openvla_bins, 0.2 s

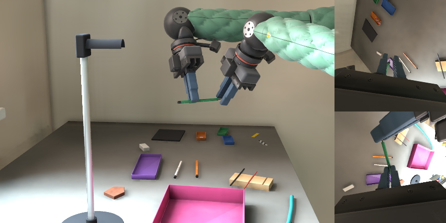R 67 -36 1122, 16 96 -24, 29 -27 -92, 6. L 147 -37 1143, -36 72 59, 29 69 -67, 16. Camera 394, 0 -97 -22

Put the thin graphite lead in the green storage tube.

127 128 127 130 124 128 1 137 127 127 128 128 128 37
